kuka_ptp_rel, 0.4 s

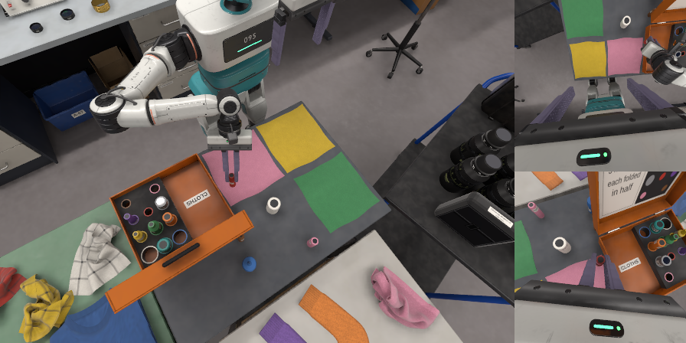R joints 112 56 -101 125 -106 94 101, 470 -291 1030, 42 -28 -86, -56 -83 -1, 18. L joints 151 -5 -113 45 -27 115 -128, 373 -9 1338, 0 0 -100, 0 -100 0, 128. Torso joints 363. Base. Camera 758 -439 1849, -29 26 -92, 58 81 5

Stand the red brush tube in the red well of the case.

R: PTP_REL {A1 1.28, A2 8.59, A3 0.43, A4 4.39, A5 1.44, A6 8.13, A7 9.44}
R: GRIP(14.7)
